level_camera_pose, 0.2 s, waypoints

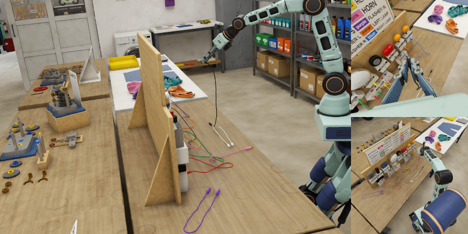R 121 410 1971, -63 67 40, 54 0 84, 10. Base. Camera 855, -3 34 94, 100 10 0
R530603743437567540554500584010 B500500500

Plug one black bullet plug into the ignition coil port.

R529589743431564534544501590000
